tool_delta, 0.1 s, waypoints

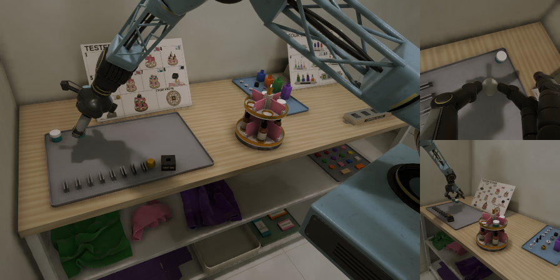R -374 579 791, -52 85 9, -3 -13 99, 29, tips 0 -27 175, 30 99 175, 0 25 178, -30 98 175. Camera 684, 6 60 80, 99 -10 0

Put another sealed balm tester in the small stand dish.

R450509457490496518486t500513496i500498500m500479492r500498501
